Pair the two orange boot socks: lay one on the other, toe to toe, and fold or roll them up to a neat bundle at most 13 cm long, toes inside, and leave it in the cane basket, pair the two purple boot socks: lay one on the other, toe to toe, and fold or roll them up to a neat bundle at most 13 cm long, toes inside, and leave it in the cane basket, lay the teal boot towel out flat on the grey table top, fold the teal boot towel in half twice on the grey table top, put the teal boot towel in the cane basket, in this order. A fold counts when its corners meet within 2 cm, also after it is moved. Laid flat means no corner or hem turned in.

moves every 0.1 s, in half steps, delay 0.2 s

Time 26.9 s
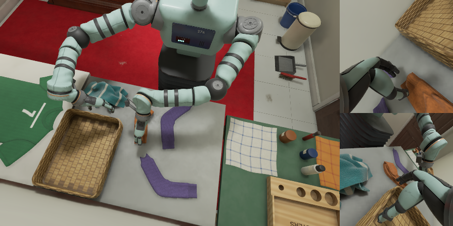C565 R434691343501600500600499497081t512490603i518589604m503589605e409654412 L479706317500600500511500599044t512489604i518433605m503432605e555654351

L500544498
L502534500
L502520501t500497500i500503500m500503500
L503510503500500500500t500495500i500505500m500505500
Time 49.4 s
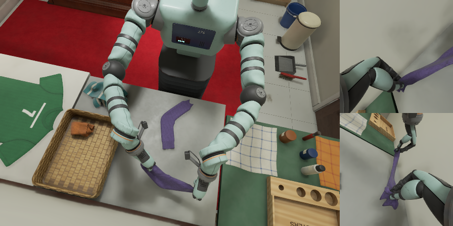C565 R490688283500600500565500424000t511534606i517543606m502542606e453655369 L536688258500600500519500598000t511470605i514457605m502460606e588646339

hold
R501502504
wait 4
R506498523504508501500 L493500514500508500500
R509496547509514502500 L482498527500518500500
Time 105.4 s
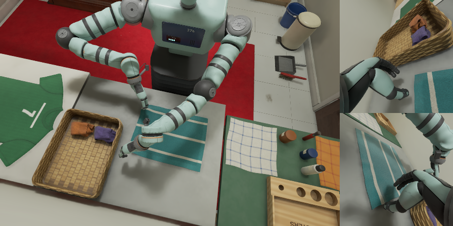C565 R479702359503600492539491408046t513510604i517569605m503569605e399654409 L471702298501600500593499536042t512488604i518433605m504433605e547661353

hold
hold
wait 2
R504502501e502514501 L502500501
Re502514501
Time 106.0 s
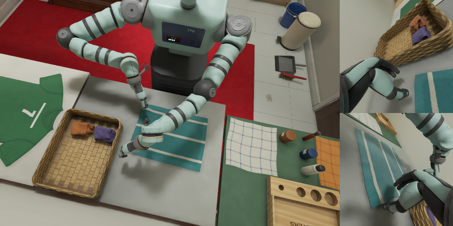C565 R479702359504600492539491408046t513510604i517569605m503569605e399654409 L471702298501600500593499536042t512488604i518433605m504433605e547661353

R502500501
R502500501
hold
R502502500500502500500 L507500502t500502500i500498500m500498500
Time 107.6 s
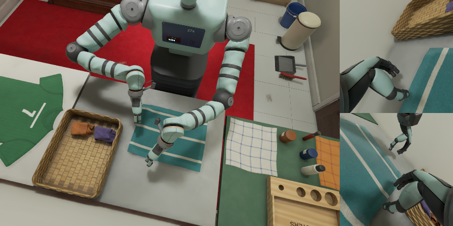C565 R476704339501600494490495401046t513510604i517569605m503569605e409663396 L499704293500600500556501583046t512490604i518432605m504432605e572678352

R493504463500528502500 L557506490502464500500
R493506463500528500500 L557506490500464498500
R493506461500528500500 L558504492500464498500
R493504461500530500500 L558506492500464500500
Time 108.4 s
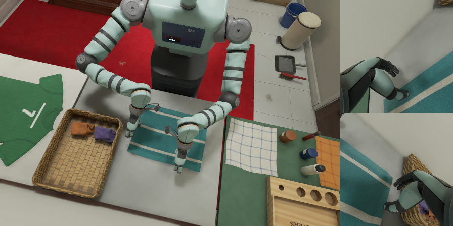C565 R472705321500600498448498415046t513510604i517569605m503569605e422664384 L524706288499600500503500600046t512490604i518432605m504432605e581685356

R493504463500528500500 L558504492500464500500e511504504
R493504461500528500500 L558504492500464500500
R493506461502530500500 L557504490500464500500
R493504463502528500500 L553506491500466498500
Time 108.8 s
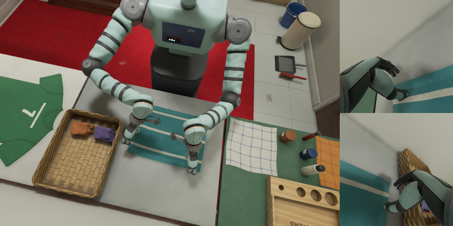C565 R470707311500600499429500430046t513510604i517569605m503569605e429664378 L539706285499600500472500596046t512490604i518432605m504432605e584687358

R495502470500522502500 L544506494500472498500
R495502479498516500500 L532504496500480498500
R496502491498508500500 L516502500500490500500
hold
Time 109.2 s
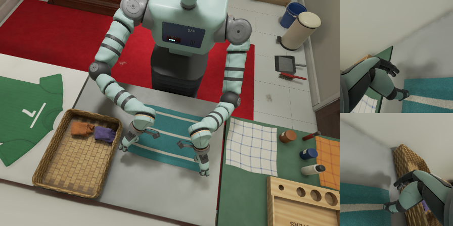C565 R468707305500600500419500441046t513510604i517569605m503569605e437663374 L547707284499600500455500590046t512490604i518432605m504432605e584688358

R500500502
R500502502500500500500
hold
R500500502
hold
R499498502
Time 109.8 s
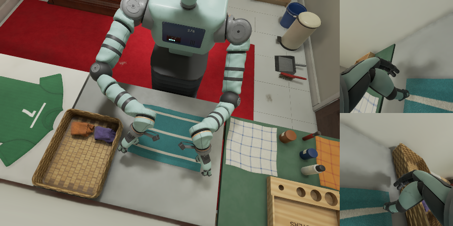C565 R468707304500600500418500442046t513510604i517569605m503569605e437663374 L548707284499600500454500589046t512490604i518432605m504432605e584688359

L499500502
hold
hold
R500504502 L500502502
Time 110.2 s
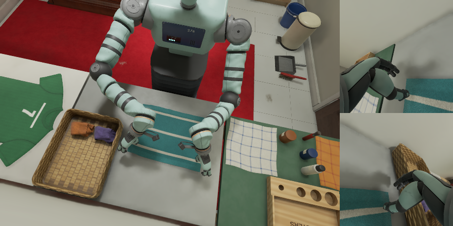C565 R468707304500600500418500442046t513510604i517569605m503569605e437663374 L547707284499600500454500589046t512490604i518432605m504432605e584688359

R499516502 L496514501
R499530502 L494530501500498498500
R499538502 L493538504
R499540502 L493538504
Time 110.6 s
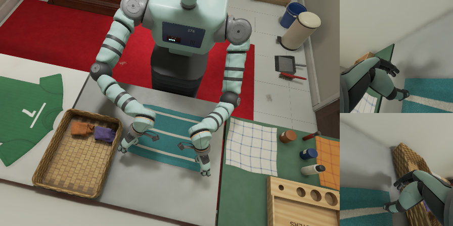C565 R468711304500600500418500442046t513510604i517569605m503569605e437665374 L546712284500600500454500589046t512490604i518432605m504432605e583688359

R500530502 L497530503500500500500
R500520502 L500520502
hold
Rt500503500i500497500m500497500 L500506502t501496500i500503500m500503500
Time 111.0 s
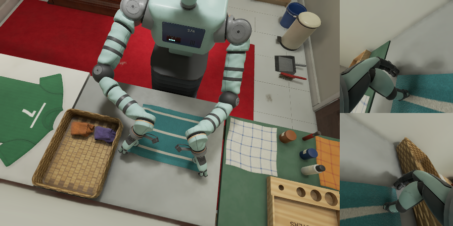C565 R468716304500600500419500442046t513510604i517569605m503569605e438667375 L546716284500600500454500589046t512490604i518432605m504432605e583689360

R500508502500502500500t500505500i500495500m500495500 L499506502t500494500i500505500m500505500
R503508503m500495500 Lm500505500
Rt500505500i500495500m500495500 L499506504i500505500m500505500
R502508501i500495500m500495500 Li500505500m500505500e506498499
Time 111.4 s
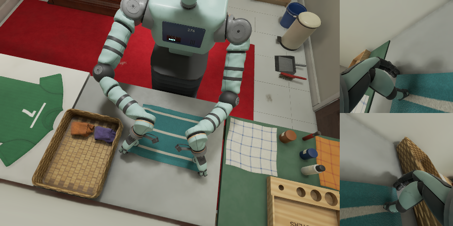C565 R468716305500600500418501443039t513513604i517564605m503564605e438667375 L545716284500600500454500589039t512487604i518436605m504436605e583690360

R503508503t500504500i500495500m500495500 L499506502t500496500i500505500m500505500
R503508503t500504500i500495500m500495500 L499506502t500496500i500505500m500505500
Rt500504500i500495500m500495500 L499506504t501495500i500505500m500505500
R501508504t500504500i500495500m500495500 L499506504i500505500m500505500
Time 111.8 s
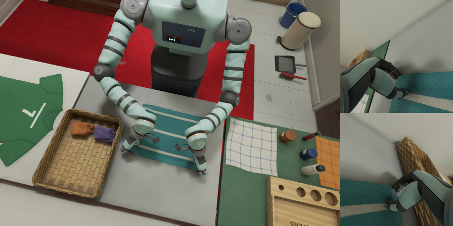C565 R469716305501600500418501443030t512516604i517558605m503558605e439668375 L545716285500600500454500589030t512485604i518442605m504442605e583689360

R503508503i500495500m500495500 L499506504t501495500i500505500m500505500
Rt500504500i500495500m500495500 L499508504t501495500i500505500m500505500
R501508504i500495500m500495500 L499508504t500495500i500505500m500505500
R501508504t501504501i500495500m500495500 Lt500495500i500506500m500505500
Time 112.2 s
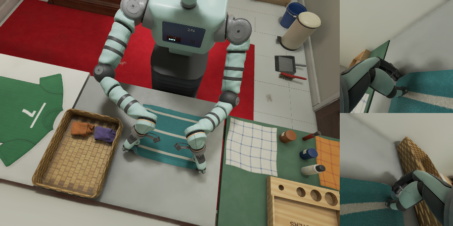C565 R470716306500600500418501443021t512518604i517552605m503552605e439668375 L545716286500600500454500589021t512481604i518448606m504448605e583690360

R502508501t500504501i500495500m500495500 L499508504t500495500i500506500m500505500
R502508501t500504501i500495500m500495500 Lt501494500i500506500m500505500
R501510504t500506500i500494500m500494500 L500508502t500494500i500506500m500505500
R501510504t500507500i500494500m500494500 L500508502t500494500i500506499m500505500
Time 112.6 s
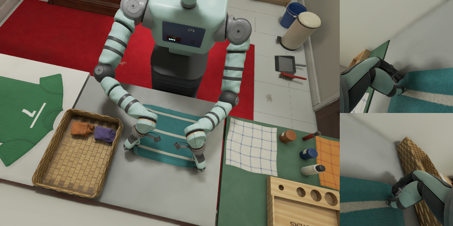C565 R470716306500600500418500443012t512522605i517547606m503546606e439668375 L544716287500600500454500589011t512478605i518455606m504454606e583690361

R503510503t500507500i500493499m500494500 L499508504t500498500i500506499m500506500
Rt500503499e500496498 Li499505498m500506499
R500510502t501512497i499491497m500495498 L500508502t501489497i499506497m500503498
R501508506500498500500t502521493i498486494m501492496 L499506506500502500500t502479493i498510495m500505496
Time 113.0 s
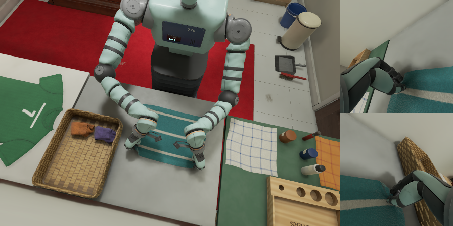C565 R471716306500600500418500443004t512525605i518543606m503541606e439667374 L544716287500600500454500589003t512475605i518460605m504460606e583691361

R506494515500488500500t503528489i498482491m501491494 L498492517500510500500t503472489i498514492m501507495
R509476522500478500500t503527489 L498474527500520500500i497514493
R513464528500474500500m500490494 L499462531500524500500
R513462528500476500500 L499462531500524500500i497515492
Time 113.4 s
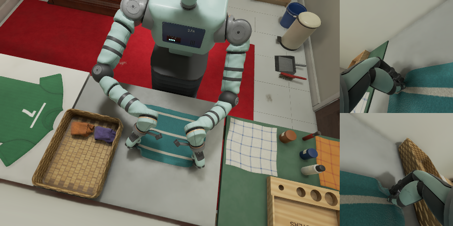C565 R472714309501600500423501436001t513527605i519541605m504541606e435667376 L544714290500600500461500592000t513472604i518461605m506461604e585693363

R508478517500486500500 L499480521t503474489
L499494506502504500500
R500502500 L500502500502502500500m498508496
hold
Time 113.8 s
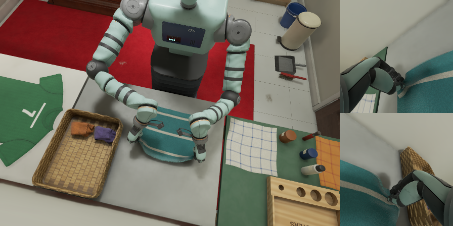C565 R474709312500600500431500427001t513527605i518541605m505541606e432665377 L543708294500600501471499596000t513472604i518461605m506460604e587694364

hold
hold
hold
hold
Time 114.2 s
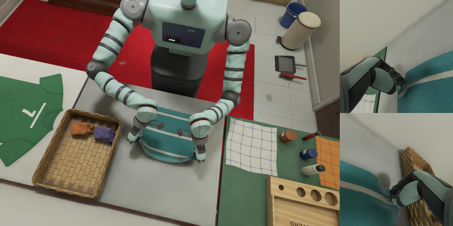C565 R474709312501600500431501428001t513527605i518541605m505541606e432665377 L543708294500600501472499596000t513472604i518460605m505461605e587694364

R502498508502492500500 L502498508500508500500
R504494518502482500500 L502494518502516500500e521500501
R506492525504474499500 L503492528504524501500
R505490530504468499500 L504490534506532501500
R506488534505466497500 L506488535506534501500
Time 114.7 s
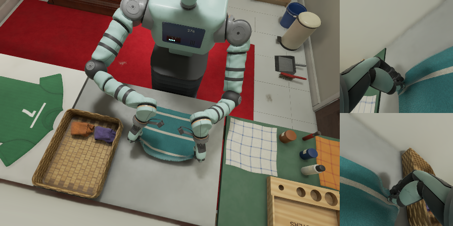C565 R475707315501600502440502420001t513528605i518541605m505541606e429664379 L544707297500600502483498598000t513472604i518460605m505461605e591694365

R508488533505466497500 L506488535506534499500
R507490531505464497500 L504490534506534499500
R506492532506464499500 L504492534506532501500i497516491
R506494532508466498500 L504494536506532501500
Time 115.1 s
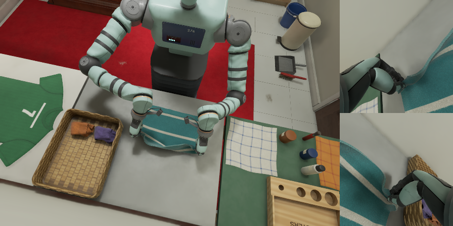C565 R476704322502600506464506407001t513527605i518541605m505541606e422663383 L545704305502600506509494599000t513472604i518460605m505461604e597695367

R507494531508466498500 L504496536508534498500
R506498532508466498500 L506498534508534498500
R506502532508466500500 L506502534510532498500
R507506531510466500500 L506506534509532496500
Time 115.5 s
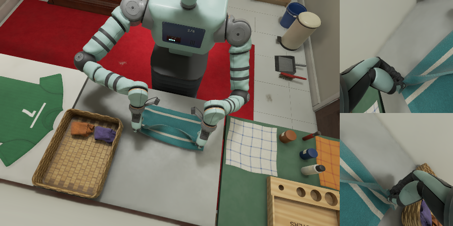C565 R477703328500599511486511402001t514527605i518541605m505540606e417663387 L546703312505599510531489595000t514472604i518460605m505461604e602695369

R506508532510468500500 L506508534509532496500
R506510532511466502500 L506510534509534496500
R506512532513466501500 L506512534511532493500
R506514532513468501500 L506514534511532493500
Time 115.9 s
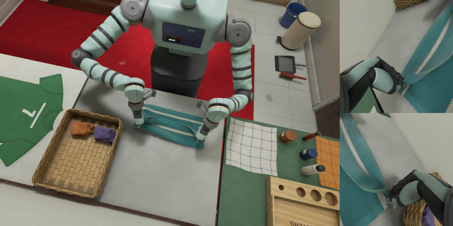C565 R479704335497598517512518402000t514527605i518541605m505540606e414663390 L547704319511598514553482583000t514472604i518460605m505462604e606695370

R505516530511468504500 L506516534511532493500
R506518532513466503500 L506518534510532491500
R506520532513468503500 L506520532508530490500
R504520524509474504500 L504518526506526492500e501502504
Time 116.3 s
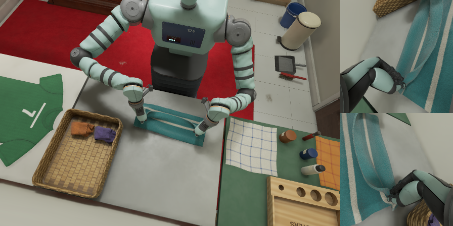C565 R480707343488596525539528412000t514527605i518541605m505539605e413663392 L549708327522596518572472563000t514472605i518460605m505462604e610694370

R504516518507482504500 L503516520507520494500
R503508512505490503500 L501510512
hold
hold
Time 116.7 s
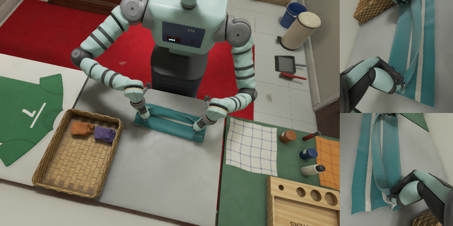C565 R480710347482594529550534420000t515527605i518541605m505539605e414664391 L550710331528594518579466551000t515472605i518460605m505462604e610694371

hold
hold
R498502500
R498504500
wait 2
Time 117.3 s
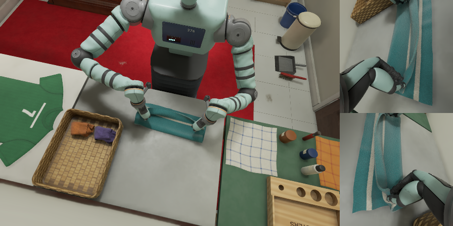C565 R480711347482594529550534420000t515527605i518541605m505539605e414664391 L550710332528594519579466551000t515472605i518460605m505462604e610694371

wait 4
R502502508 L501502506500502498500
R503502514 L504502509
R503500520 L505500513500502500500
R504500524500502500500 L506500515500504500500
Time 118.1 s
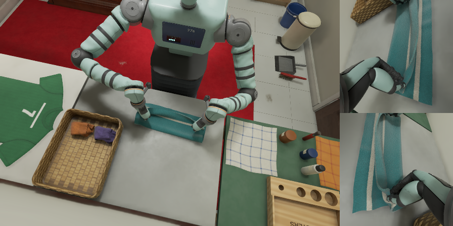C565 R480711347482594529550534420000t515527605i518541605m505539605e413664392 L550711332529594518579466551000t515472605i518460605m505462604e611694371

R506502523 L506502515
R506502523 L506502515500502500500
R505500519 L505502513500502500500
R502500516500502500500 L502502510500502500500i497516492
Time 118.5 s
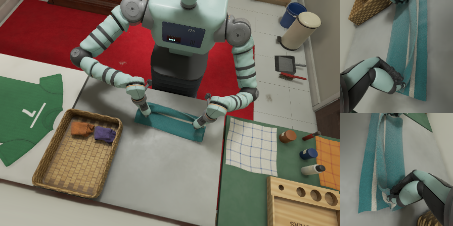C565 R481711352482594529549534420000t515527605i518541605m505539605e412664393 L551710335530594518580466549000t515472605i518460605m505462604e613694373

R500502510t500517494i499493497m499501498 L501504506t500484494i499506497m498498499
R499504506t499498499i500514502m499514501 L503504505t499503499i500485502m498482502
R499504504t498484500i500526501m499530502 Lt498516500i501473501m499472502
R497502505t498481500i500526499m500525500 L503502503t498521500i500474499m500477501
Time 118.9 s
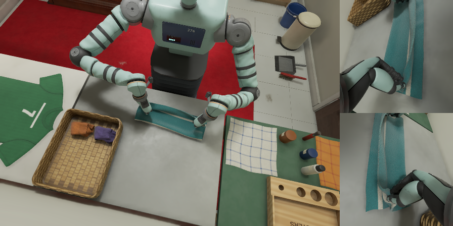C565 R482711355482594529548534419001t514527605i518542605m504541605e412664394 L552711337530594517581466548000t515472604i519459605m504461604e614694374

R497502505t499483500i499519498m500515499 L505502503t499516501i499483499m500486500
R499502504t500493500i500507499m500506499 Lm500492499
R499502504m500502500 L503502503t500502500i499498500
R498502507 L505504505t500498500i500502500m500499500
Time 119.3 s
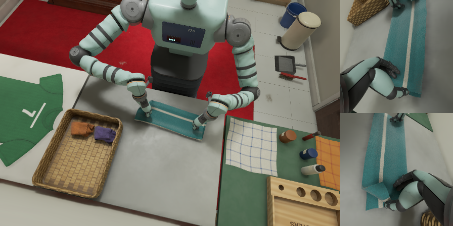C565 R481711355482594529548534419046t513510605i518570605m504567606e411664394 L553711337530594517581466548045t513490605i518432605m504434606e614694374

R492502516i500499500 L515502511t500502500i500498500m500497500
R484502528 L527500516t500502500e521502518
R475500543 L539502524m500498500e529502528
R471494550 L544498531e540496530
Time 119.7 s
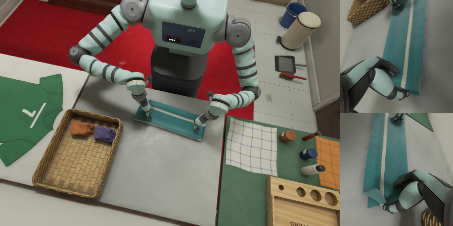C565 R480711358482594529548534419047t513509605i518569605m504568606e409664397 L555711338530594517581466548047t513490605i518431605m504431605e617695376

R482464535500498500500 L539472528e545472508
R499438515500496500500 L533448517e546452485
R536448487499486496500 L544440496499504504500e543454490
R573472468499476494500 L558444478496508511500
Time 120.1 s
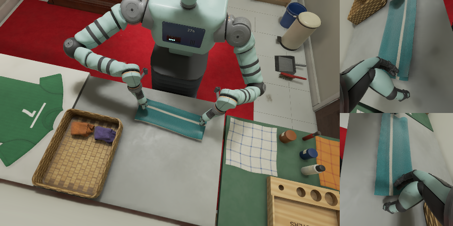C565 R475703366482594528550533420046t513509605i518569605m504568606e404657402 L564705344530594517581466548050t512492605i518430605m504429605e626690379

R591488458496470493500 L573458468494510516500
R596496456494468491500 L583470462492512518500e521506536
R597502458492468492500 L589476460490514519500e512512532
R595504457492468492500 L587478459490514517500e509506520
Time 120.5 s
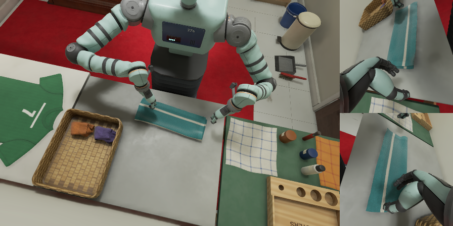C565 R494699357482596522567529432046t513509605i518569605m504568606e416660387 L579695337519598511587478543050t512492605i518430605m504429605e634687384

R595504457494468491500 L587478459490512517500e506498509
R595502457492468492500 L585478459492512516500e506492501
R596504456491468490500 L570482467493510514500
R595504457491468490500 L552486475495508512500
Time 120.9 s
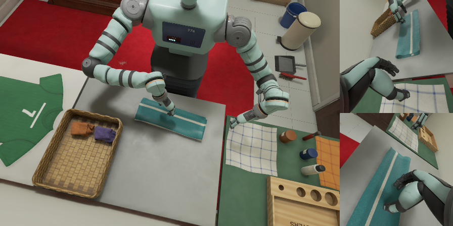C565 R515700347482598513583522449046t513510605i518569605m504568606e434665376 L598690327506600503593494535050t512492605i518430605m504429605e635687388

R593504457492470492500e591516476 L528494487
R595508459494472491500
R596518465494480493500
R594524471495488495500
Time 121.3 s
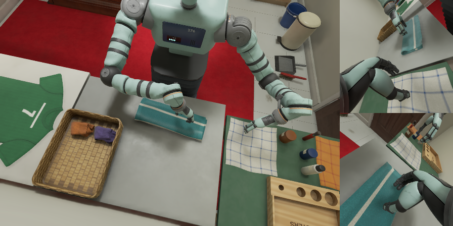C565 R533700338486599506593516467046t513510605i518569605m504568606e455668370 L605688324500600500595500532050t512492605i518430605m504429605e637685387

R578526481
R557522490 L499500502498500500500
R530514495498500499500
hold
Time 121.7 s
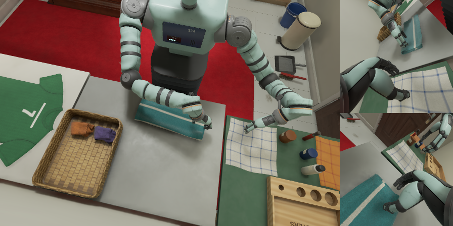C565 R552705332487599504596513475046t513510605i518569605m504568606e473668369 L605688324500600500595500532050t512492605i518430605m504429605e636686387

hold
hold
R495516503500504498500
R491532506500508498500
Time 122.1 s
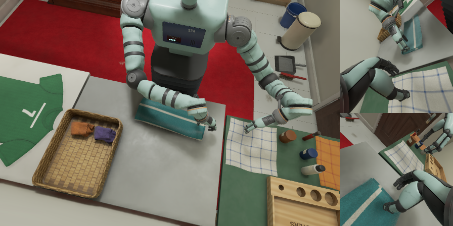C565 R555706331488599503596513475046t513510605i518569605m504568606e474668369 L605688324500600500595500532050t512492605i518430605m504429605e636686387

R489542507498508500500
R489542505498506500500
R493532504500504498500
R497520503
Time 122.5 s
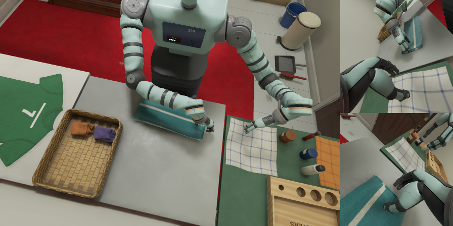C565 R553714332488599503594512470046t513510605i518569605m504568606e472673371 L605688324500600500595500532050t512492605i518430605m504429605e636686387

R498510500
Rt500503500i500497500m500497500
R497508503t500504500i500495500m500495500
Rt500505500
